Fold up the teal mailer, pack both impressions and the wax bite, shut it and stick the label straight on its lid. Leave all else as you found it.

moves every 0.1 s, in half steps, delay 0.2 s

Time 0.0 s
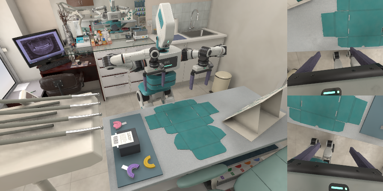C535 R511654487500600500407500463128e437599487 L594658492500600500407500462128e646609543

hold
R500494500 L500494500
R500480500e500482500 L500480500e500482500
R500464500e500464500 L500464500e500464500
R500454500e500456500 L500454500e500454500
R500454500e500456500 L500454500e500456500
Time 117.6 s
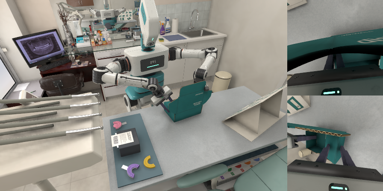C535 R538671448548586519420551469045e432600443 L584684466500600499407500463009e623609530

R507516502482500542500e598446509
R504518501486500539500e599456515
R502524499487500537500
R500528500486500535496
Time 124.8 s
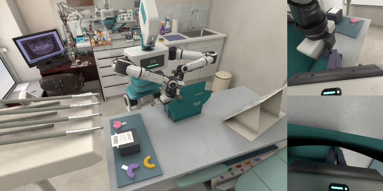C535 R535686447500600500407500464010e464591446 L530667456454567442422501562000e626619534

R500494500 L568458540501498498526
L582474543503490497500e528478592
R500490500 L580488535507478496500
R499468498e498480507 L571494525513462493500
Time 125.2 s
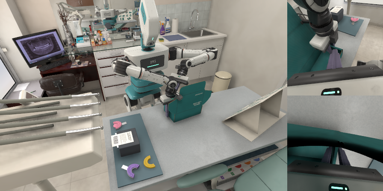C535 R535686447500600500407500464028e464591446 L540660462457570443421500561000e629614543

R500438500e493466512 L560492517516448492500
R498414507e485460514 L555488512519440493500
R490406515501498502509e479458516 L554486510521438492500
R475414521502486501500e466462513 L553486513521438494500
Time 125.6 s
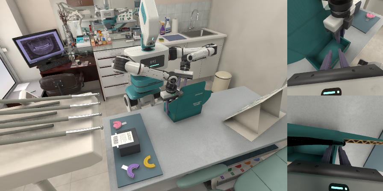C535 R535676447500600500407500464028e463587448 L555658467478577440406499534026e631609552

R456432520502472501500e452474506 L551484513520438499500
R428462502505458503500e431492496 L549482514521440501500
R409488483505448505500e416510489 L547480514521440503500
R400500473505444505500e413520490 L545482513520438507500
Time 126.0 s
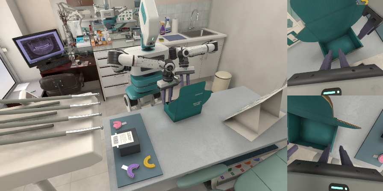C535 R527659451500600501413500450037e455579450 L566654470506586449401500487026e627600544

R400500473505442505500e414524494 L543482515519440507500
R399500471503440505500e417524499 L544480517519440509500
R397502471502440508500e419524505 L541480516518440512500
R397502469502442508500e422526510 L539482514514440515500
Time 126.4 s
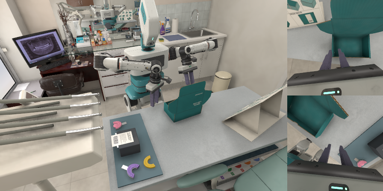C535 R506658445496600504442501419037e436583449 L576650474520593469417500445026e623594539

R399500471502442508500e424526516 L539482514512440515500
R399498471500442508500e425526520 L539480514512440515500
R399500469500442508500e426530524 L537478515510440516500
R401502468500442506500e427532530 L537480513507440519500
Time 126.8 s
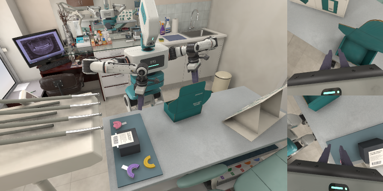C535 R483658439491600502482500402037e418589451 L585645477518598490450500413026e622592539

R403508470500442506500e432536532 L536480511503440520500
R419532474498452507500e442538530 L534480510501440520500
R439554481500464506500 L533478508501440518500
R466540490499480504500 L535478507499440519500
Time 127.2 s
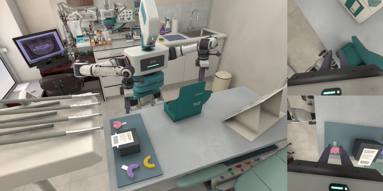C535 R462660432487599496525500403037e401596458 L593641480506600500494501400026e624592542

R489514497 L533480506496444518500
L521488503497466511500
R502500499 L506496500
hold
